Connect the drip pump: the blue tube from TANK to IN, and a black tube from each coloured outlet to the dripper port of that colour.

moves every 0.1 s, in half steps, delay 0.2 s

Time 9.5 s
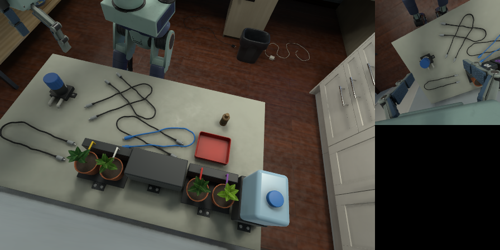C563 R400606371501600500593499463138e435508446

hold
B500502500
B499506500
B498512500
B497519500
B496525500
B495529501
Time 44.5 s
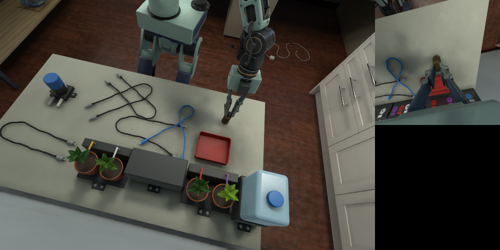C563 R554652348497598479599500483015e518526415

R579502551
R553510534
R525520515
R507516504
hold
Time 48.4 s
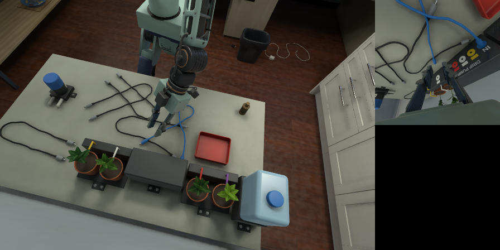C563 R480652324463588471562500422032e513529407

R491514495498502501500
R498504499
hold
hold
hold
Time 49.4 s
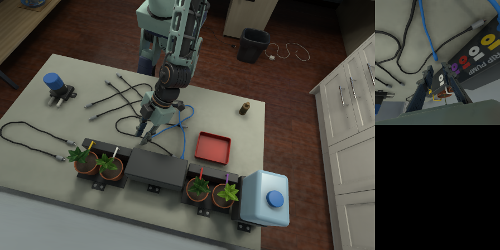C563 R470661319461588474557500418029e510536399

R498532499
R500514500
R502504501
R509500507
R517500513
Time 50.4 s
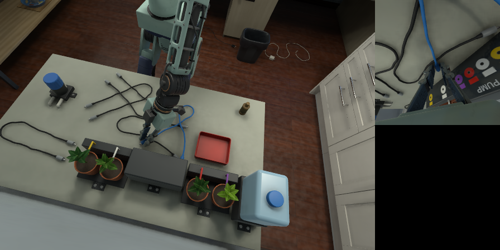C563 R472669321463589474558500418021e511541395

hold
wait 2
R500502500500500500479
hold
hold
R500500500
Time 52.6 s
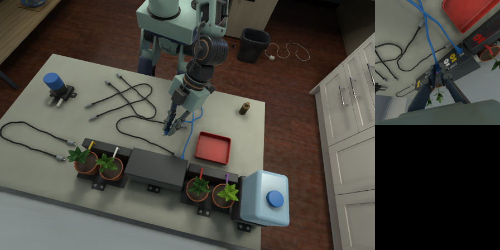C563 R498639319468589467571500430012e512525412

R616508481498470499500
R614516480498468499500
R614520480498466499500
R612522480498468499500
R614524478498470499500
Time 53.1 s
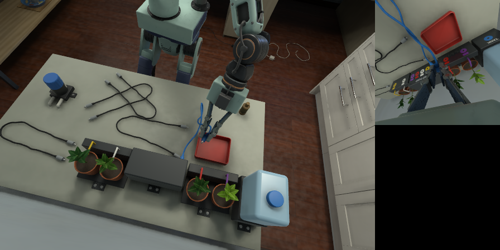C563 R529638314478588459588500453012e519529412

R612528480498476499500
R612532480498480499500
R608540479498488499500
R602548477499494498500
R571562470
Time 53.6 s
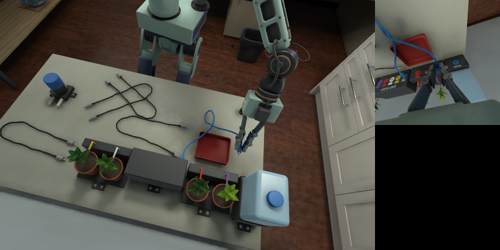C563 R560645308488588454597501476012e529541406

R538566463
R508548463
R493526467
R491508481
R498502493
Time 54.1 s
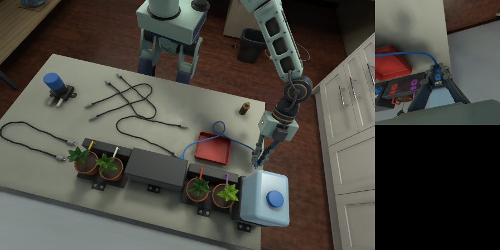C563 R576659299489588454598501478012e537563398

hold
hold
R498500499
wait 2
R490502497
R481502493498498501500
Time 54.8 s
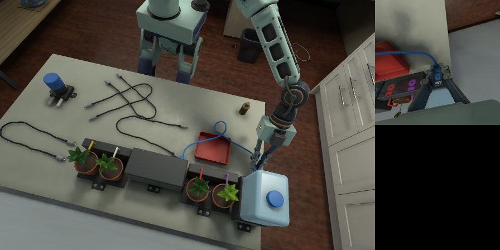C563 R575660297490588453598500478012e537565396

R482502489
R490500485
R495500482
R497500482
R497500482
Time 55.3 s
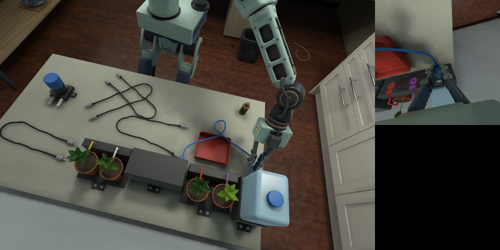C563 R571661295490587452598500479012e535564395

R495498480
R493498475498500499500
R487498471496500501500
R483496464492500500500
R479494457491502502500
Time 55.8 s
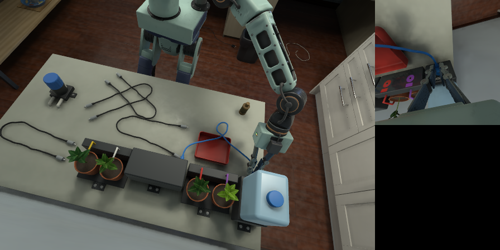C563 R571661290490588453598500479012e534569393

R476494452489502501500
R475492447
hold
R480494461
R488496478493500502500
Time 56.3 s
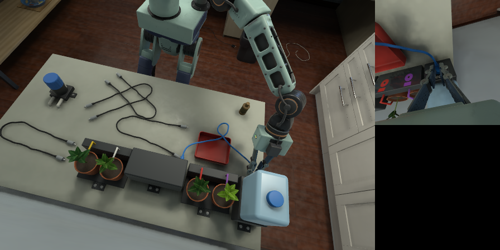C563 R570660288491587452598499479013e533571391

R495500495498500501500
R498502501499500502500
R499502504
hold
hold
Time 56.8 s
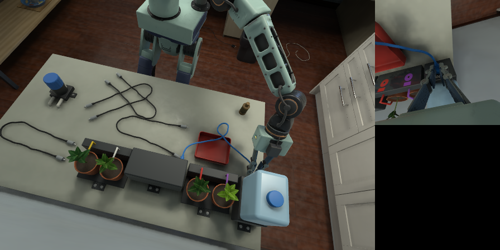C563 R570660288491587452598499479012e533570391

R498502501502500501512
hold
R498500499
R501498498
hold
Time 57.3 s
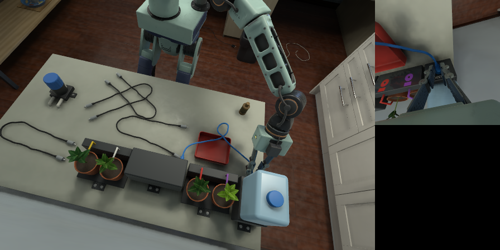C563 R570661288490587453598500480024e533570392

hold
R496482513498496499500
R490464528498490499500
R471460544500478500500
R450472552502464501500
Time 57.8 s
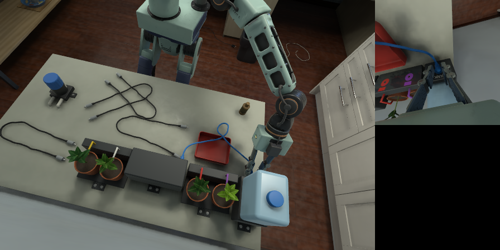C563 R570660289491587452598500481025e533567392

R434480558502454501500
R416488570502440501500
R408498574502434501503
R413502565502438501500
R422504557502442501500e348472486
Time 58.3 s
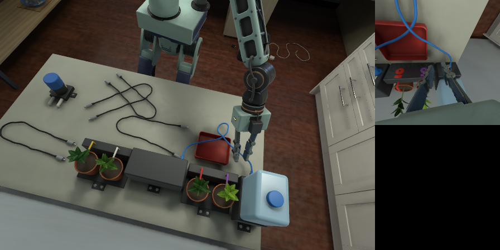C563 R555652304509587451598500518025e516539399

R425504552502446499500e346490487
R426502550502448499500e343506491
R426502548502446499500e345518498
R421504552502440499500e341532505
R414506561502434499503e334550515
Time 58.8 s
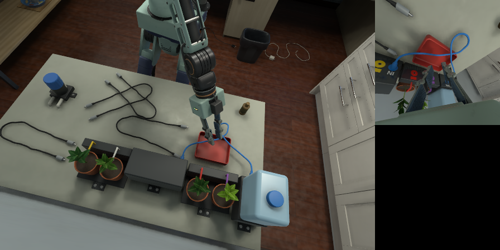C563 R533652320532587462575501566028e476530398

R413506558502436499500
R421512552502440499500
R442518537502456499500
R464524523502474499500
R487518511502488499500
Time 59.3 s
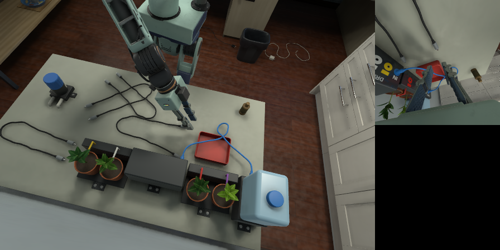C563 R512654335547587486526501596031e438542403

R495508503
R498502501
R500500500500500500500
hold
hold
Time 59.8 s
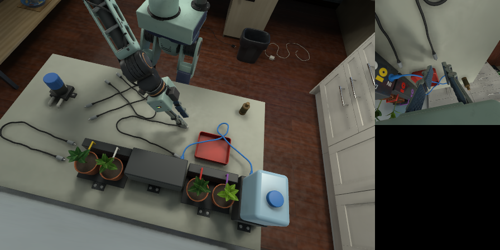C563 R507657338550587493514500599031e431547403

hold
R496516499
R494532500499500498500
R494544500
R496546501501498498500
R500538500
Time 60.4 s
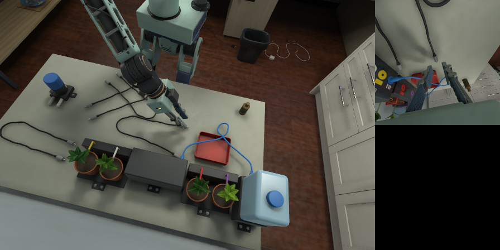C563 R506660338550586493514500599031e431550402

R499528502500500500500
R499512502
R500504500
R500502500500500500470
hold
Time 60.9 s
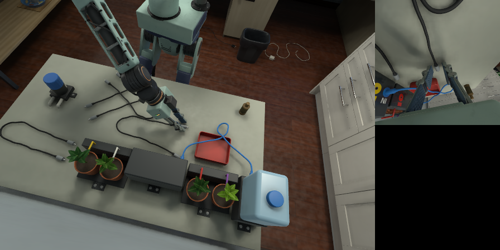C563 R505669338551586493513500599031e429556399

hold
hold
hold
hold
hold
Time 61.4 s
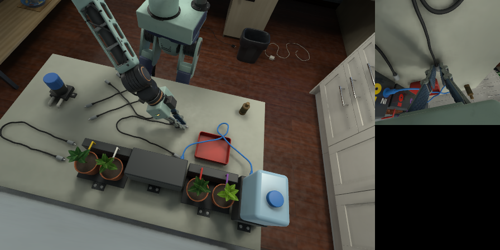C563 R505669338551586493513500599013e429556399

hold
hold
hold
R500478500500502500500
R498452499500504500500
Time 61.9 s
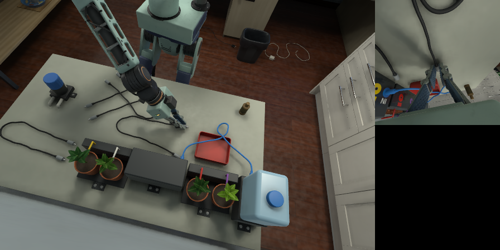C563 R505669338551586493513500599012e429556399

R492426500500512500500
R486406498500524500500
R484394499500536500500
R479390500500546500500
R475390501502552499500
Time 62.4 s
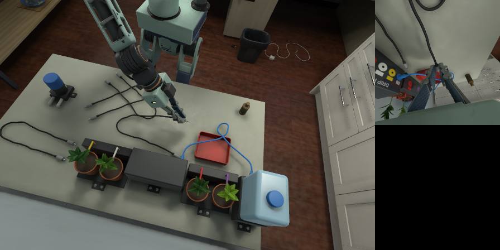C563 R503651338549586486527501596012e430544407

R473396501502554499500
R472412496500556500500
R473430494500558500500
R472462490502556501500
R469494485502554501500
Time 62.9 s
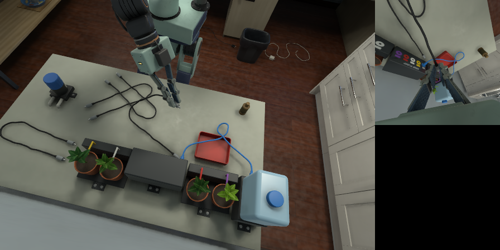C563 R496624339536586463571501571012e445518431

R472522482500550500500
R474540482500544500500
R476548483500540500500
R477552485501536502500
R479552486501532502500
